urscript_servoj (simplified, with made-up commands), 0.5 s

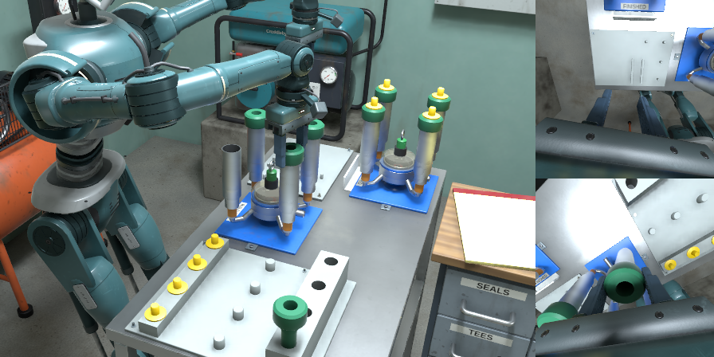R joints 108 30 -100 85 -75 90 -94, 509 -133 220, 1 0 -100, -53 -85 -1, 54. L joints 112 50 -94 92 105 -101 19, 478 271 272, 1 -1 -100, -40 -92 0, 42. Torso joints 448. Base. Camera 650 -1209 783, -15 86 -49, 98 18 2
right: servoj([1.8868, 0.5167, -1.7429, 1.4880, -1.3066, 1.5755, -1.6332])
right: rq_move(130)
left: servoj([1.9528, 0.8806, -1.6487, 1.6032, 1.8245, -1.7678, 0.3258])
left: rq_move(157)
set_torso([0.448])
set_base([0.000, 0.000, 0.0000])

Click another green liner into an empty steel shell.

right: servoj([1.8534, 0.5198, -1.7563, 1.4929, -1.3297, 1.5460, -1.6349])
right: rq_move(153)
left: servoj([1.9500, 0.8710, -1.6501, 1.5883, 1.8239, -1.7685, 0.3199])
set_torso([0.447])
set_base([0.000, 0.000, 0.0001])
